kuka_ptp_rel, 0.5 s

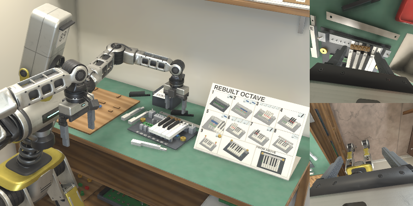R joints 140 35 -99 106 -46 99 -109, 322 -113 341, 0 0 -100, 0 -100 0, 110. L joints 50 104 -59 88 99 -81 72, 284 608 98, 0 1 -100, 100 -6 0, 78. Torso joints 406. Base. Camera 1093 -970 1033, -45 77 -46, 86 51 2

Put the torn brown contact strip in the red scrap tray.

R: PTP_REL {A1 0.02, A2 0.04, A3 0.01, A4 0.05, A5 0.01, A6 0.00, A7 0.02}
L: PTP_REL {A1 -0.08, A2 0.56, A3 -0.44, A4 0.58, A5 0.69, A6 0.34, A7 2.87}
